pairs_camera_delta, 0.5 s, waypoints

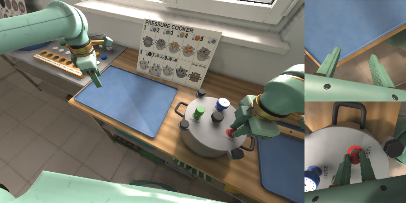R 283 96 404, -1 58 81, -19 79 -58, 18. L -222 -92 489, 1 58 82, 31 78 -55, 56. Base. Head 8 54. Camera 1316, 0 -59 -81

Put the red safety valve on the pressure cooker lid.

R: position x=+0 y=+6 z=+8 rotation rx=+0.0 ry=-0.2 rz=+0.1 grip=-18 | L: position x=-1 y=+0 z=+1 rotation rx=+0.0 ry=-0.4 rz=-0.8
